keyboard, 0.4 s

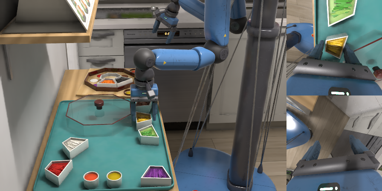R 97 563 1842, -32 93 16, -66 -34 66, 94. L 4 658 1155, 0 100 0, -100 0 -7, 65. Base. Camera 1479, 0 44 90, 100 0 0

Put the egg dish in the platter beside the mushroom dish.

L> r8 w1 x17
